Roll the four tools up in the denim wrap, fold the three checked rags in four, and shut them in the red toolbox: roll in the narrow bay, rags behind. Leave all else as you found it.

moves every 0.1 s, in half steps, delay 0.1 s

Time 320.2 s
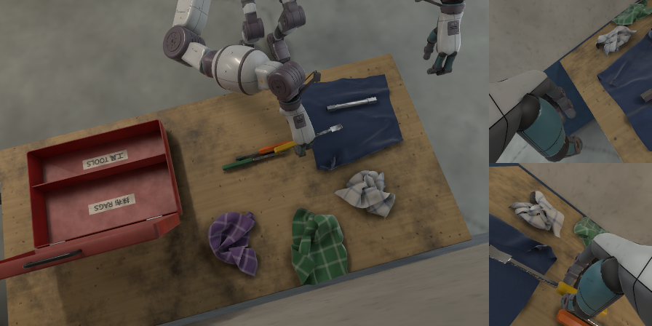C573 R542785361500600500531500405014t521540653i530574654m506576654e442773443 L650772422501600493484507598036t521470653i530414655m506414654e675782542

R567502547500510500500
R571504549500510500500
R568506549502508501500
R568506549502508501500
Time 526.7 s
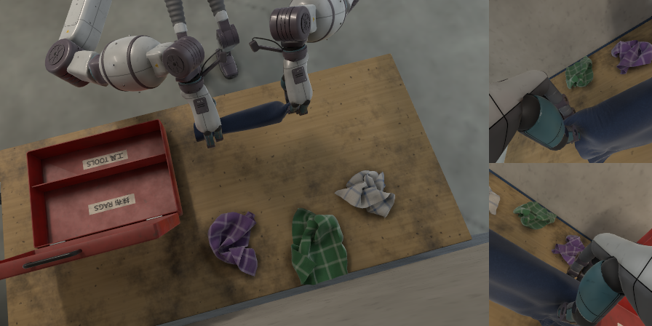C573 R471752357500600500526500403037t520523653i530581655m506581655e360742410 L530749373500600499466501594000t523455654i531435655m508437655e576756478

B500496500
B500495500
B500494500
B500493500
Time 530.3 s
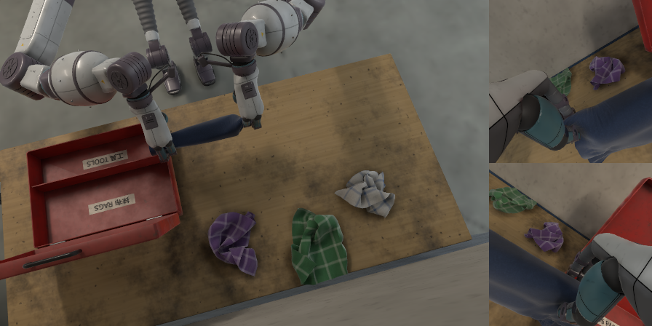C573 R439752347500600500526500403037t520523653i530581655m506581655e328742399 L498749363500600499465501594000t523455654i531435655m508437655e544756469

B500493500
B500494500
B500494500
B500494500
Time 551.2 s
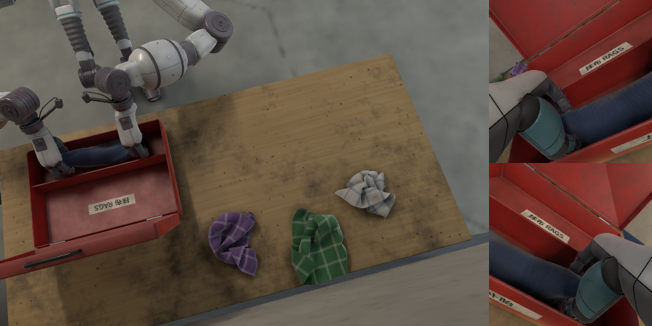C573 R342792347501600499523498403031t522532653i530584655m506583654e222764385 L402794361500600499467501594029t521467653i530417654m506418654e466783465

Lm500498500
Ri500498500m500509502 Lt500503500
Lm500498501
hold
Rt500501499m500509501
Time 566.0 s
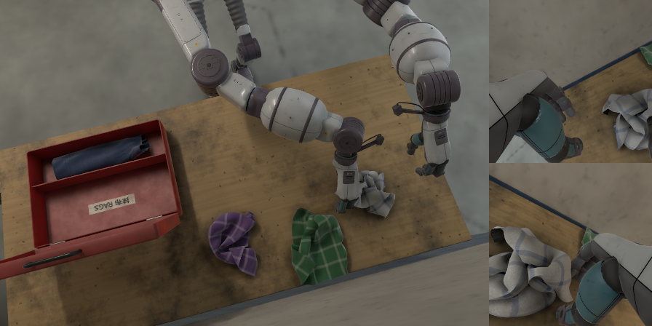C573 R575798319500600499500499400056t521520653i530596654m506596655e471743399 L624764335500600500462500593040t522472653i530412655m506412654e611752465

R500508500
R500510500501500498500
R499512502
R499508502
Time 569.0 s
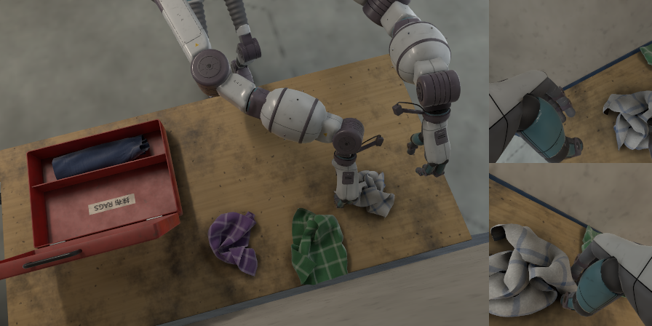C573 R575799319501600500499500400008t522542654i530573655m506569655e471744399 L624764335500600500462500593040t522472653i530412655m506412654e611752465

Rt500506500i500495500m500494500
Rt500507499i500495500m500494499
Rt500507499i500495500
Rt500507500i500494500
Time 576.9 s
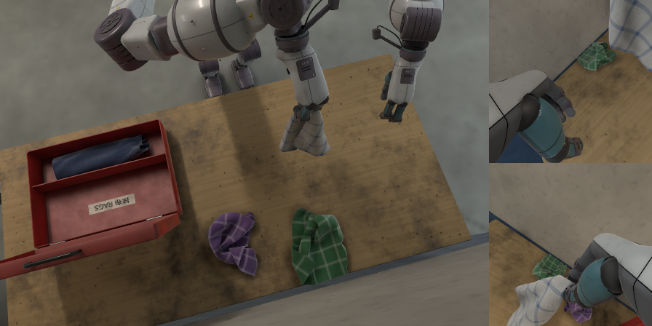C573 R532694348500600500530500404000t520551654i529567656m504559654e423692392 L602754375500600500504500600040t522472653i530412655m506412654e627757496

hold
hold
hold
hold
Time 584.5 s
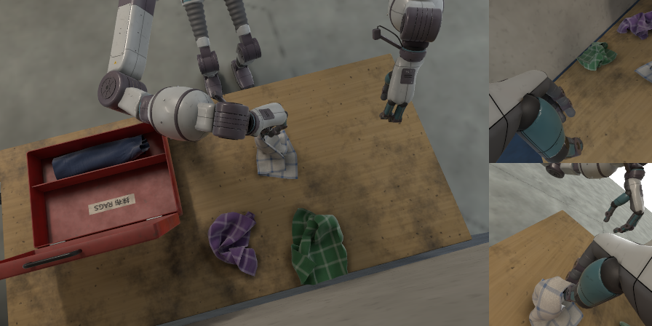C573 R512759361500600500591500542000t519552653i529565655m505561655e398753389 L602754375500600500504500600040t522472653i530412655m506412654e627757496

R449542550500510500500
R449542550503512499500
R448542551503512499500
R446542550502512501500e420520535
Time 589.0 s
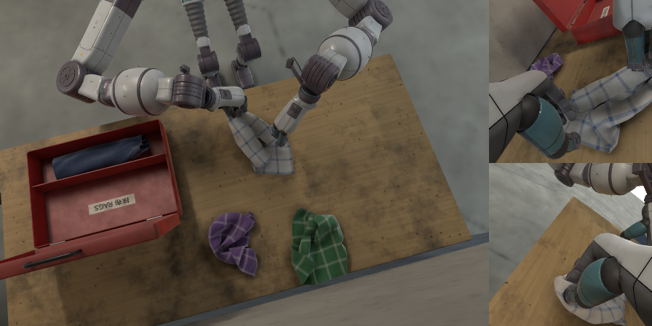C573 R484783388500600500598500522000t520552653i529565655m505561655e357767407 L527782367501600501560498580024t522463652i529420654m506418654e605775468

L455536515503514499500
L465534512503512499500
L474534509500508500500
L483534507
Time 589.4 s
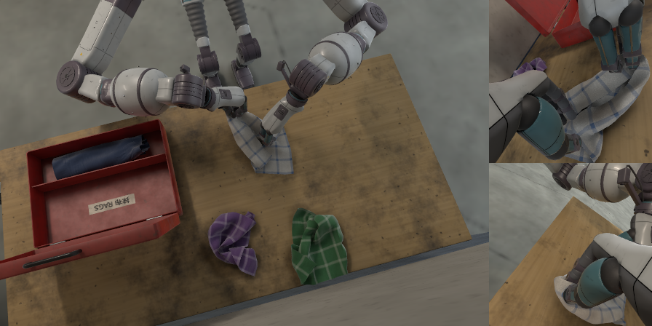C573 R483783388500600500598500522000t520552653i529565655m505561655e357767407 L519790370502600503567497574028t522466653i530418655m506418654e602779466

L489534505
L493530503
L496526502
L497518501
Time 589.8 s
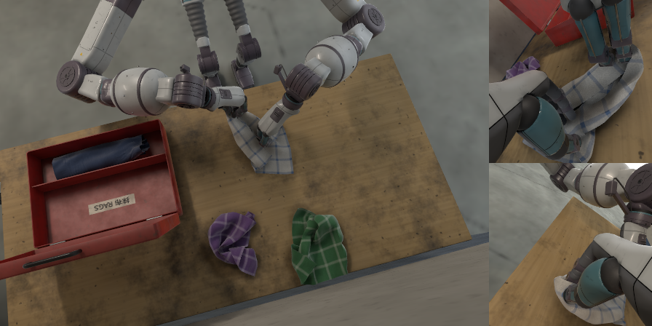C573 R484783388500600500598500522000t520552653i529565655m505561655e357767407 L516796371502600502568497574028t522466653i530418655m506418654e601783468

L499510502
hold
hold
hold
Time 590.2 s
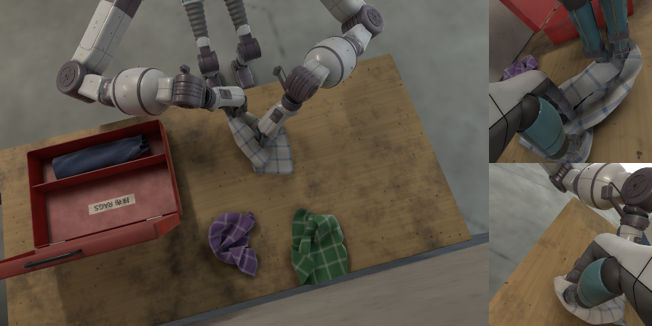C573 R484783388500600500598500522000t520552653i529565655m505561655e357767407 L516798371502600502568497574028t522466653i530418655m506418654e601784469

hold
L500502500
L500504500
L500508500
L501510498503500499500
L500512500
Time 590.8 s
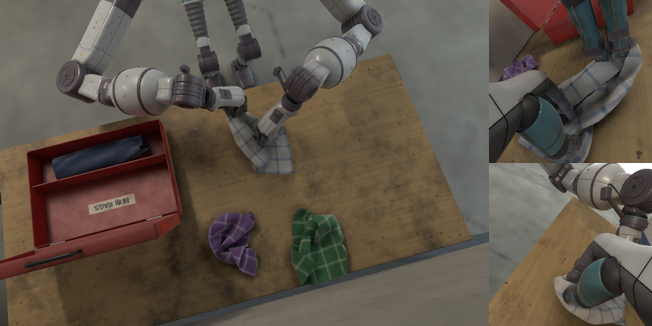C573 R484783388500600500598500522000t520552653i529565655m505561655e357767407 L516799371502600502568497574028t522466653i530418655m506418654e601785469

L498510499
L500500500
hold
Li501499500
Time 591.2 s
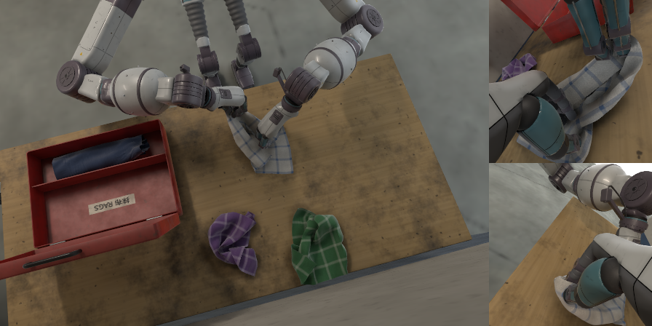C573 R483783388500600500598500522000t520552653i529565655m505561655e357767407 L516799371502600503568496574028t522466653i529418654m506418654e600785469

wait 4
L500502500
L500504500
L499506502i499499500
L499508502i499499501
L500506500
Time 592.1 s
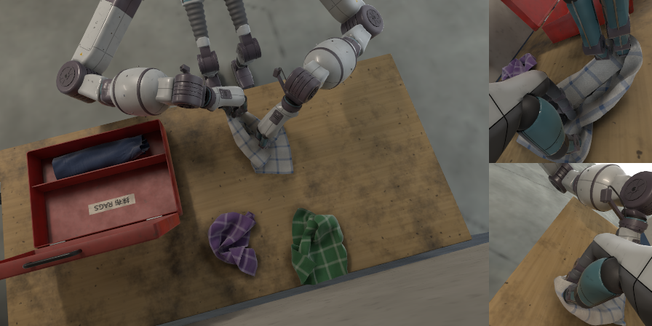C573 R484783388500600500598500522000t520552653i529565655m505561655e357767407 L516800371502600503568497574028t522466653i529418654m506418654e600785469

Li500498501m500499501
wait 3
Lt500498500i500503500m500503500
L503506502t500496500i500505500m500505500
Lt500496500m500505500
L504508505t500496500i500505500m500505500
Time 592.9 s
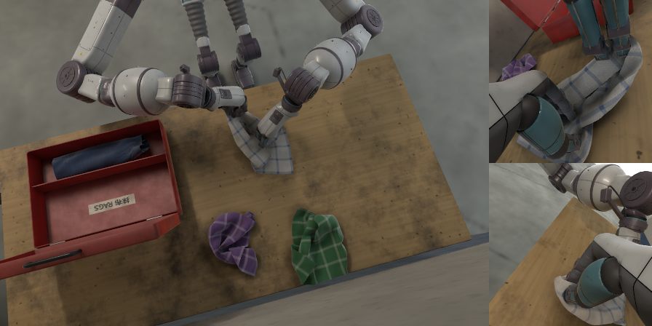C573 R483783388500600500598500522000t520552653i529565655m505561655e357767407 L516800371502600503568497574024t522465653i529421655m506420655e601785469

L504506505t500497500i500505500m500505500
L507506505t500497500i500505500m500505500
L507506505t500497500i501505500m500505500
L507506505t500496500i501505500m500505500
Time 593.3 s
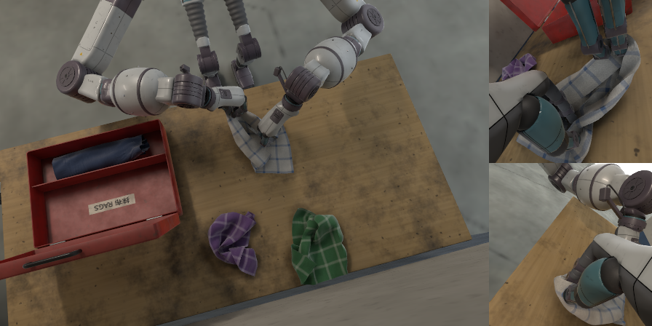C573 R483783388500600500598500522000t520552653i529565655m505561655e357767407 L517800372502600503568497574014t522461653i529427655m506426655e601785470

L505506503i500505500m500505500
L505506503t499496500i500505500m500505500
L507506505t499496500i500505500m500505500
L507506505t500496500i500505500m500505500
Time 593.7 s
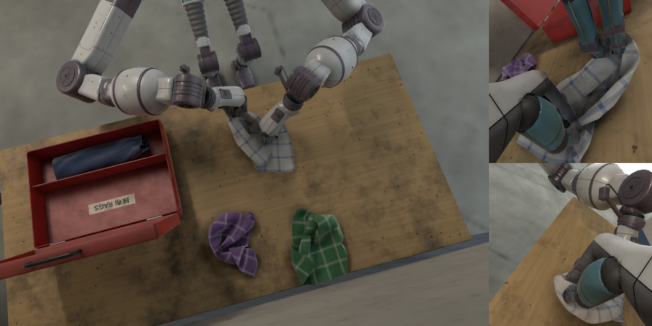C573 R483783388500600500598500522000t520552653i529565655m505561655e357767407 L517800373502600503568497574004t522457653i530433655m506432655e602785470

Lt500495500i500506499m500506499
L504506501t500495500m500505500
Lt500493500i500502500
Lt501487496i499509497m500504498
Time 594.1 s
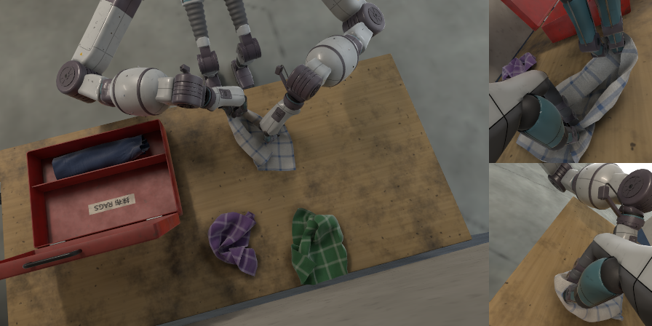C573 R483783388500600500598500522000t520552653i529565655m505561655e357767407 L518800373502600503568497574000t521455654i530436655m506437655e602785471

Lt503475491i499518493m501509496
Lt504464484i498525489m501512493
hold
Li496521490
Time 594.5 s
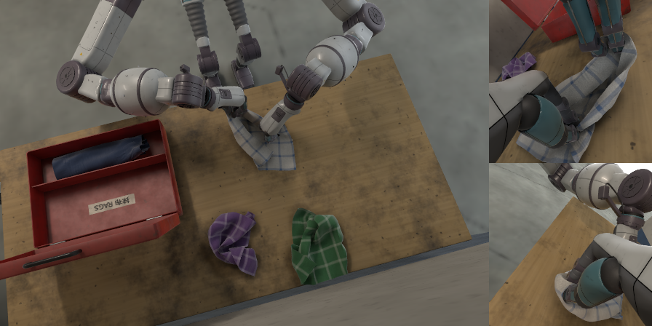C573 R483783388500600500598500522000t520552653i529565655m505561655e357767407 L518800373502600503568496574000t521454654i532439655m506439655e602785471

Li497522490
L503506499
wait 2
L503500499
L504496501
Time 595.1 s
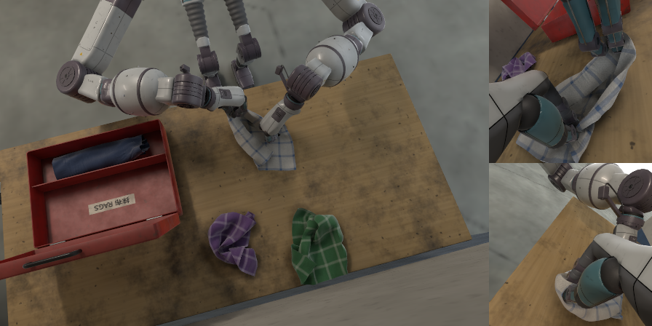C573 R483783388500600500598500522000t520552653i529565655m505561655e357767407 L518800374502600503568496574000t520453654i531438655m505440654e602785471

L506486502
L509474504
L509464504
L510462507
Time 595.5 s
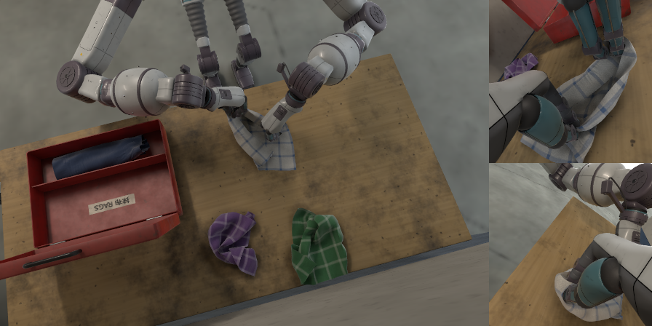C573 R484783388500600500598500522000t520552653i529565655m505561655e357767407 L520796374502600503568496574000t520453654i531438655m505440654e603784471

L508464506
L509468504
L506478502
L503486502
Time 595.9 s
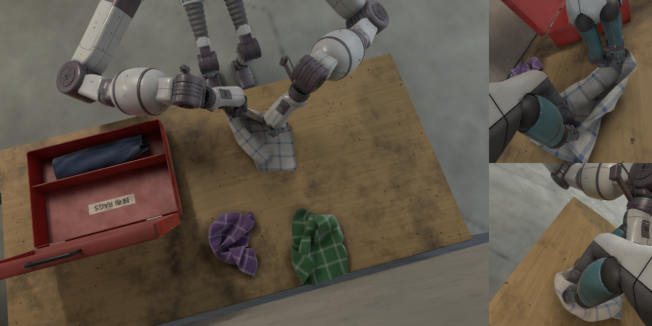C573 R484783388500600500598500522000t520552653i529565655m505561655e357767407 L521789375502600503568496574000t520453654i531438655m505440654e604780470

L502494501
hold
hold
hold
R502496497500504500500 L503496499500498500500
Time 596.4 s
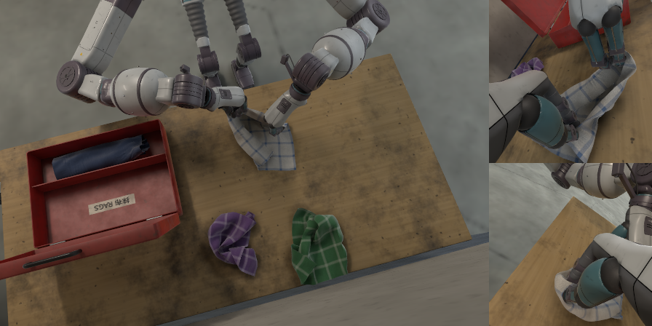C573 R484783388500600500598500522000t520552653i529565655m505561655e357767407 L521788375502600503568496574000t520453654i531438655m505440654e605780470

R503492492500508500500 L508492498500496500500
R506484485500516500500 L514482497497490501500
R510480478500524500500 L521476495497486501500
R515472471500530500500 L523468494499482502500
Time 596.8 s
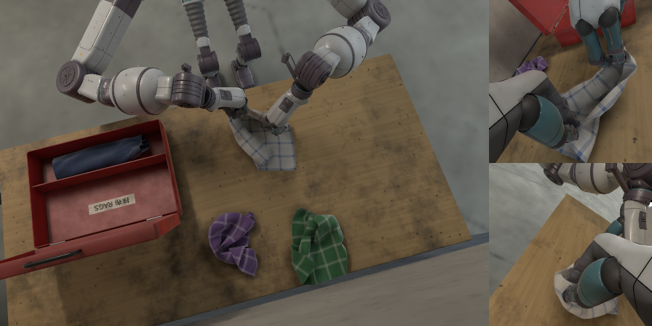C573 R484780386500600501599500514000t520552653i529565655m505561655e357766407 L523786375502600502564497577000t520453654i531438655m505440654e605779470

R516468467498534499500 L527464492499478502500
R515466464497536501500 L527462492497478501500
R514468466497536501500 L529462493497478501500
R517466465500536500500 L529462493498478499500
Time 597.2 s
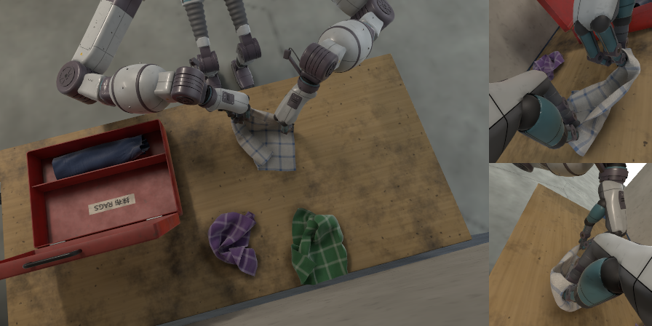C573 R488774379500600500600500490000t520552653i529565655m505561655e359763405 L529778373501600501552498585000t520453654i531438655m505440654e607776471

R517466465500536500500 L530462492500478500500
R515466464497536501500 L528460490499478502500
R515466464497536501500e519476484 L530460489497478501500
R517462461498534499500e525472481 L527456485497476501500
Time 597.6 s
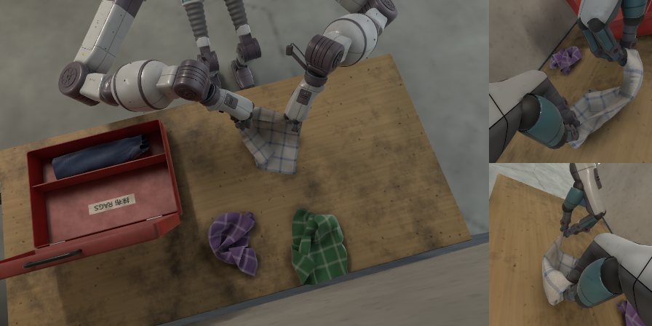C573 R491767372500600500594500465000t521552653i529566655m505560655e363760401 L535770372500600501538499592000t520453654i531438655m505440654e609772471

R518456456498534499500 L526452479498476499500
R520452450497534501500 L525448471500476500500e497462476
R522448447499532502500 L524444465500476500500e493456471
R523446443500532500500 L524442461498476499500
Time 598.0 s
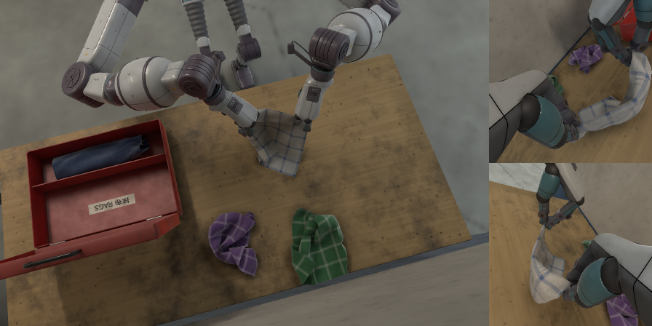C573 R495758363500600500583500444000t521552653i529566655m505560655e370754397 L540760367500600500522500598000t520453654i531438655m505440654e609766468

R523444443498532499500 L523442460498476499500
R521444442497532501500 L523440460498476499500
R521444442497530501500 L523440460500476500500
R523444443499530502500 L523438460500476500500
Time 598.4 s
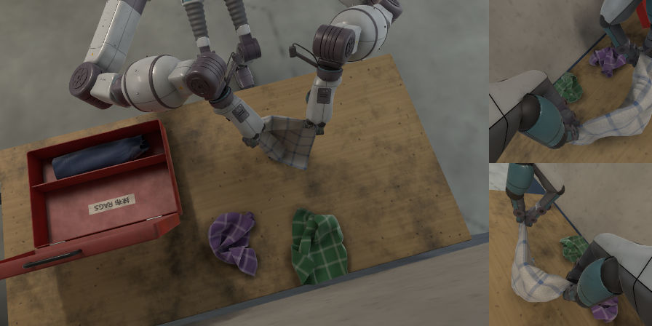C573 R499747351500600500568500427000t521552653i529566655m505560654e380747392 L545748359500600500505500600000t520453654i531438655m505440654e606758461

R521444444499532502500e551452482 L523440460498476499500
R521442444497532501500e553448483 L523440463498476499500
R521444444497532501500e553450486 L523440463498476499500
R521450449498528499500 L521444466499478497500
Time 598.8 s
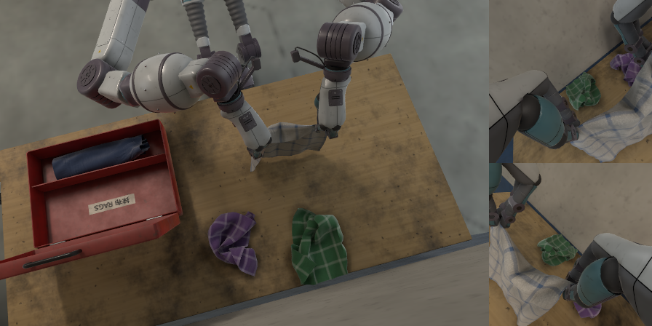C573 R504735339500600501550500414000t521552653i529566656m505559654e391737388 L550736351499600500488500599000t521453654i531438655m505440654e602748454

R517456454498524499500 L517452468499482497500
R511470466497518501500 L513468477498486499500
R506480480499512502500 L507480486498492499500
R503492492
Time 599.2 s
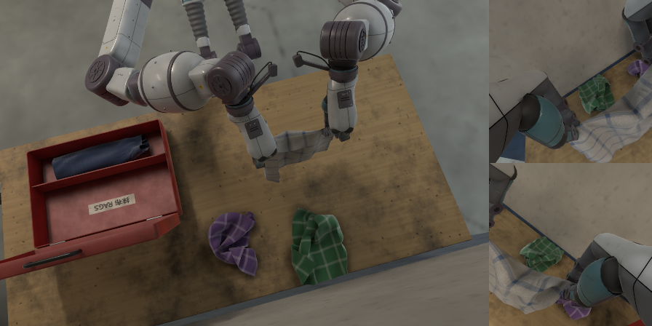C573 R507727331500600500536500407000t522552653i529566656m505559654e400729386 L553727345500600500476500597000t521453654i531438655m505440654e598740448

L501496498
R500500500497500501500
hold
hold
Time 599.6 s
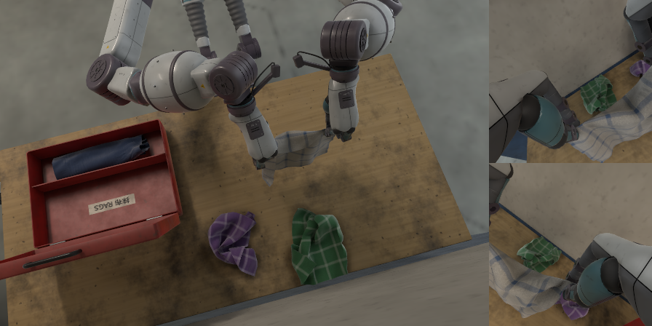C573 R507726330500600500535500406000t522552653i529566656m505559654e402728386 L554726345500600500476500597000t521453654i531438655m505440654e597739448

hold
hold
hold
hold
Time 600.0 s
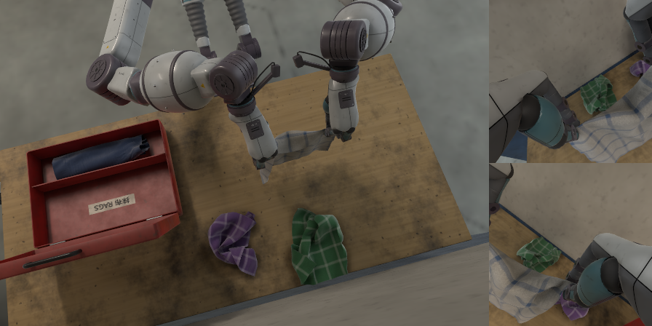C573 R507726330500600499535500406000t522552653i529566656m505559654e402728386 L554727345500600500476500597000t521453654i531438655m505440654e597739448

hold
hold
hold
hold
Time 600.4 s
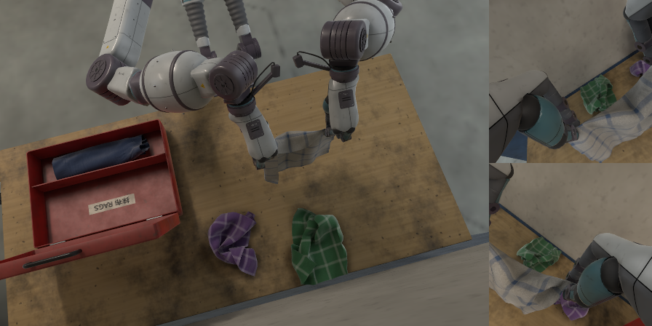C573 R507726330500600499535500406000t522552653i529566656m505559654e402728386 L554727345500600500476500597000t521453654i531438655m505440654e597739448

hold
hold
hold
hold
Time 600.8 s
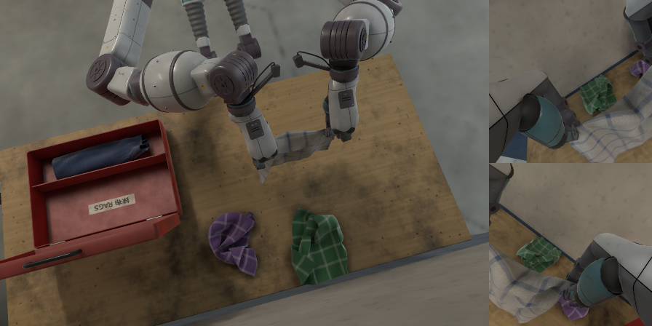C573 R507726330500600499535500406000t522552653i529566656m505559654e402728386 L554727345500600500476500597000t521453654i531438655m505440654e597739448

hold
hold
hold
hold
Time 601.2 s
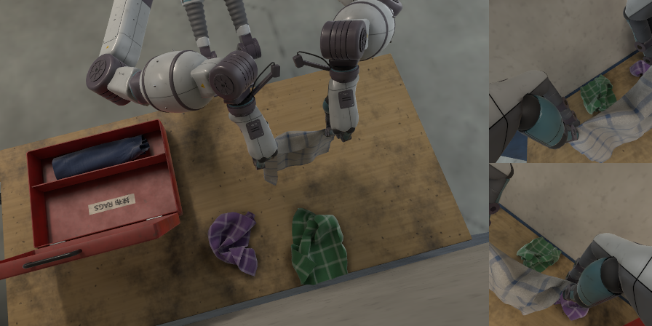C573 R507726330500600499535500406000t522552653i529566656m505559654e402728386 L554727345500600500476500597000t521453654i531438655m505440654e597739448

hold
hold
hold
hold
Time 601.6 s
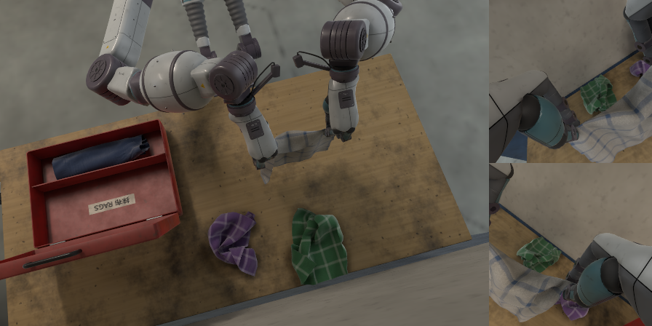C573 R507726330500600499535500406000t522552653i529566656m505559654e402728386 L554727345500600500476500597000t521453654i531438655m505440654e597739448

hold
hold
hold
hold
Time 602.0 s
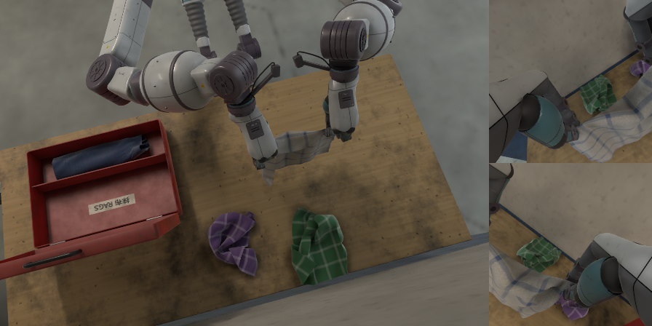C573 R507726330500600499535500406000t522552653i529566656m505559654e402728386 L554727345500600500476500597000t521453654i531438655m505440654e597739448

hold
hold
hold
hold
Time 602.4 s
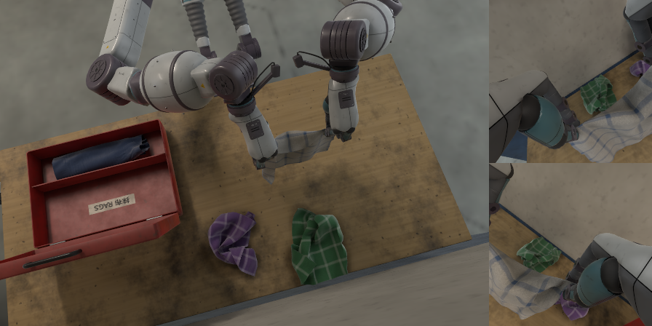C573 R507726330500600499535500406000t522552653i529566656m505559654e402728386 L554727345500600500476500597000t521453654i531438655m505440654e597739448

hold
hold
hold
hold
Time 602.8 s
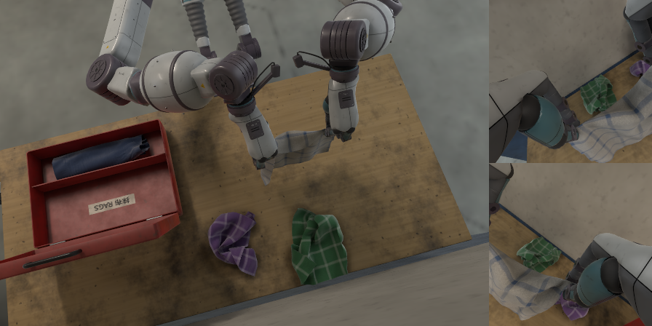C573 R507726330500600499535500406000t522552653i529566656m505559654e402728386 L554727345500600500476500597000t521453654i531438655m505440654e597739448

hold
hold
hold
hold
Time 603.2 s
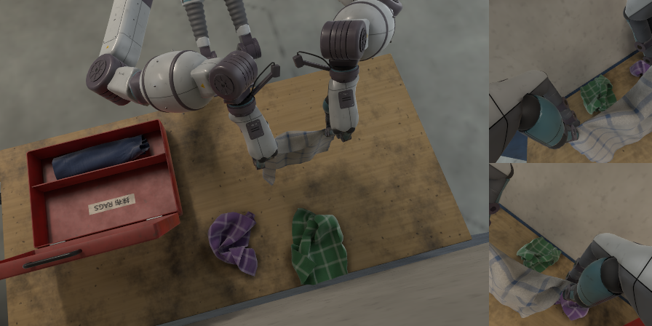C573 R507726330500600499535500406000t522552653i529566656m505559654e402728386 L554727345500600500476500597000t521453654i531438655m505440654e597739448

hold
hold
hold
hold
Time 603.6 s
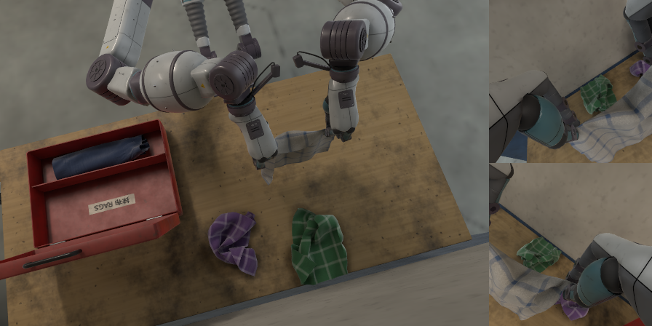C573 R507726330500600499535500406000t522552653i529566656m505559654e402728386 L554727345500600500476500597000t521453654i531438655m505440654e597739448

hold
hold
R502502494 L502502494500498500500
R503506485 L505508486
R506512470 L509514472e495498497
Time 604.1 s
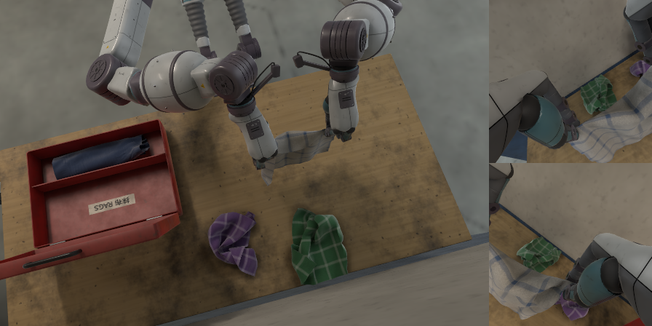C573 R507726330500600499535500406000t522552653i529566656m505559654e402728386 L554727344500600500476500597000t521453654i531438655m505440654e597739448

R508520460501500498500 L513522460e491496492
R509526455 L515526457501500503500
R507532461 L513536463
R503536482 L507540483
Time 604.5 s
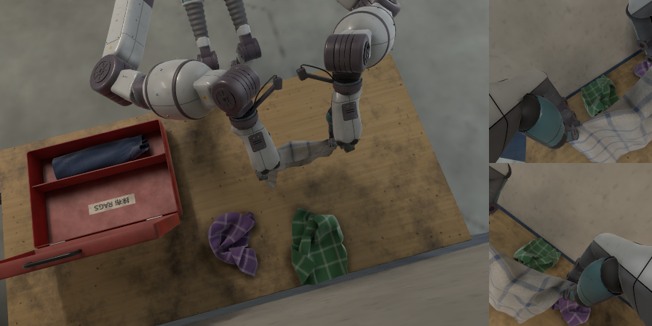C573 R509730323500600500535500406000t522552653i529566656m505559654e405730386 L556730338500600500475500597000t521453654i531438655m505440654e596739446

R498542506 L500544507498498499500
R491546528e471530504 L492546529
R487548540e462530505 L486550541
R485552546e461534507 L483552546
